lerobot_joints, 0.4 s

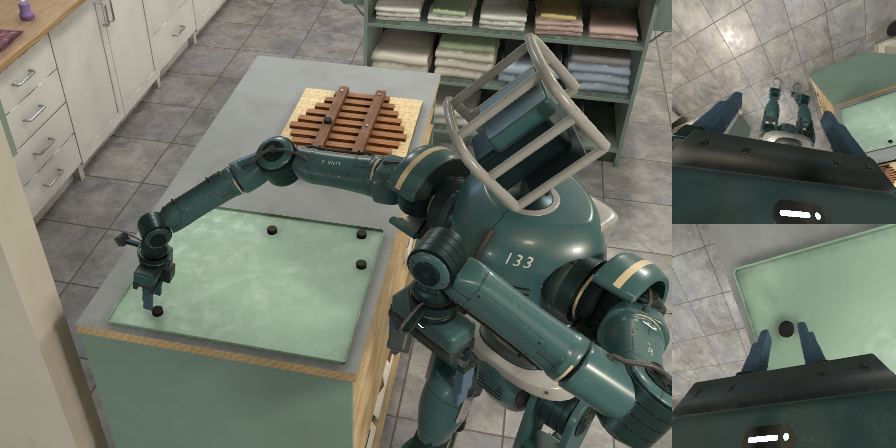R joints 82 69 -111 52 99 -57 38, 456 -654 55, 12 -15 -98, -81 -59 -1, 38. L joints 116 31 -75 94 -64 115 -108, 398 123 446, 0 0 -100, 0 -100 0, 110. Torso joints 483. Base. Camera 958 593 1297, -50 -59 -63, -76 65 -1
{"right_j1.pos": 82.3, "right_j2.pos": 68.8, "right_j3.pos": -110.8, "right_j4.pos": 51.9, "right_j5.pos": 98.9, "right_j6.pos": -57.4, "right_j7.pos": 37.7, "right_grip.pos": 35, "left_j1.pos": 115.7, "left_j2.pos": 31.1, "left_j3.pos": -75.5, "left_j4.pos": 94.0, "left_j5.pos": -63.9, "left_j6.pos": 114.5, "left_j7.pos": -108.4, "left_grip.pos": 100, "t1.pos": 482.9, "forward.pos": 0.0, "left.pos": 0.0, "turn_left.pos": 0.0}

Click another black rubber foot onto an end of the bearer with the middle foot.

{"right_j1.pos": 80.6, "right_j2.pos": 67.6, "right_j3.pos": -110.7, "right_j4.pos": 50.3, "right_j5.pos": 99.6, "right_j6.pos": -56.8, "right_j7.pos": 37.2, "right_grip.pos": 35, "left_j1.pos": 115.6, "left_j2.pos": 31.1, "left_j3.pos": -75.5, "left_j4.pos": 94.0, "left_j5.pos": -63.9, "left_j6.pos": 114.5, "left_j7.pos": -108.4, "left_grip.pos": 100, "t1.pos": 482.9, "forward.pos": -0.1, "left.pos": -0.1, "turn_left.pos": 0.0}
